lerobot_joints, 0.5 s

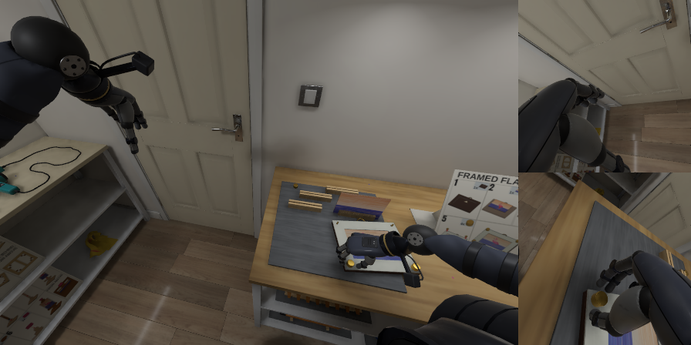R joints -57 70 22 113 97 -36 -57, 311 -391 47, 0 -1 -100, 65 76 -1, 32, tips 15 23 124, 24 70 126, 6 70 125, -10 40 66, -22 39 60. L joints 92 32 -63 93 61 -97 51, 609 142 441, 0 0 -100, -100 0 0, 96, tips 15 12 123, 21 -106 124, 4 -106 125, -13 -107 122, -28 -104 102. Torso joints 768. Base. Camera 131 -24 686, 72 -21 -66, -28 -96 0
{"right_j1.pos": -56.9, "right_j2.pos": 69.7, "right_j3.pos": 22.2, "right_j4.pos": 113.1, "right_j5.pos": 97.4, "right_j6.pos": -35.6, "right_j7.pos": -57.3, "right_grip.pos": 33, "right_thumb_x.pos": 15.2, "right_thumb_y.pos": 23.4, "right_thumb_z.pos": 124.2, "right_index_x.pos": 24.0, "right_index_y.pos": 70.1, "right_index_z.pos": 125.7, "right_middle_x.pos": 6.4, "right_middle_y.pos": 69.8, "right_middle_z.pos": 125.0, "right_ring_x.pos": -10.0, "right_ring_y.pos": 39.9, "right_ring_z.pos": 66.0, "right_little_x.pos": -21.5, "right_little_y.pos": 38.9, "right_little_z.pos": 59.9, "left_j1.pos": 92.0, "left_j2.pos": 32.4, "left_j3.pos": -62.5, "left_j4.pos": 92.7, "left_j5.pos": 61.0, "left_j6.pos": -97.4, "left_j7.pos": 51.5, "left_grip.pos": 100, "left_thumb_x.pos": 15.1, "left_thumb_y.pos": 12.0, "left_thumb_z.pos": 123.1, "left_index_x.pos": 21.1, "left_index_y.pos": -105.7, "left_index_z.pos": 124.2, "left_middle_x.pos": 4.0, "left_middle_y.pos": -106.2, "left_middle_z.pos": 125.3, "left_ring_x.pos": -12.5, "left_ring_y.pos": -106.9, "left_ring_z.pos": 121.5, "left_little_x.pos": -28.1, "left_little_y.pos": -104.4, "left_little_z.pos": 102.2, "t1.pos": 767.7, "forward.pos": 0.0, "left.pos": 0.0, "turn_left.pos": 0.0}

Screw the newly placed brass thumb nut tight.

{"right_j1.pos": -21.3, "right_j2.pos": 72.0, "right_j3.pos": -4.5, "right_j4.pos": 101.4, "right_j5.pos": 106.4, "right_j6.pos": -68.0, "right_j7.pos": -97.3, "right_grip.pos": 33, "right_thumb_x.pos": 15.4, "right_thumb_y.pos": 23.8, "right_thumb_z.pos": 124.3, "right_index_x.pos": 24.0, "right_index_y.pos": 70.5, "right_index_z.pos": 125.7, "right_middle_x.pos": 6.4, "right_middle_y.pos": 69.9, "right_middle_z.pos": 124.9, "right_ring_x.pos": -10.1, "right_ring_y.pos": 39.9, "right_ring_z.pos": 66.0, "right_little_x.pos": -21.4, "right_little_y.pos": 38.8, "right_little_z.pos": 59.9, "left_j1.pos": 92.1, "left_j2.pos": 32.5, "left_j3.pos": -62.5, "left_j4.pos": 93.0, "left_j5.pos": 61.1, "left_j6.pos": -97.6, "left_j7.pos": 51.6, "left_grip.pos": 100, "left_thumb_x.pos": 15.1, "left_thumb_y.pos": 12.0, "left_thumb_z.pos": 123.1, "left_index_x.pos": 21.1, "left_index_y.pos": -105.7, "left_index_z.pos": 124.2, "left_middle_x.pos": 4.0, "left_middle_y.pos": -106.2, "left_middle_z.pos": 125.3, "left_ring_x.pos": -12.5, "left_ring_y.pos": -106.9, "left_ring_z.pos": 121.5, "left_little_x.pos": -28.1, "left_little_y.pos": -104.4, "left_little_z.pos": 102.2, "t1.pos": 767.7, "forward.pos": -0.1, "left.pos": -0.1, "turn_left.pos": 0.0}
